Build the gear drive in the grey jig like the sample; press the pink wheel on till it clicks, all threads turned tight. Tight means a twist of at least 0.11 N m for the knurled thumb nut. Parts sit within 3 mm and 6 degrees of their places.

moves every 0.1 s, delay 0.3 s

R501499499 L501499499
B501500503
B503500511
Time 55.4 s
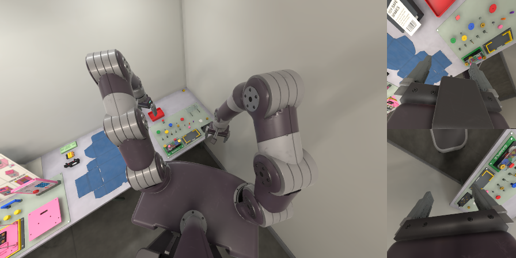C560 R531671329500600501403500522094e541552296 L428669370500600499597500477094e443559326

B505500522
L500499499 B508499533
R500500499 B511499544
B513499553
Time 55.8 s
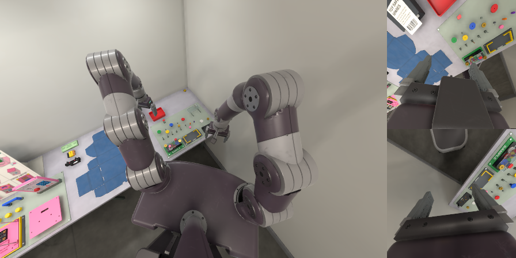C560 R531671329500600501403500522094e541552297 L428669371500600499597500477094e443559327

B515500562
B517499570
B519499576
B520499580
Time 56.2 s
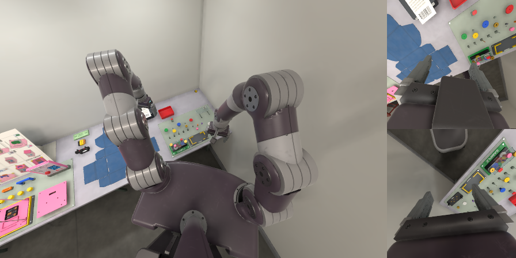C560 R531671329500600501403500522094e541552295 L427669370500600499597500477094e444559327

B520500582
B520500582
B520500581
B520500580
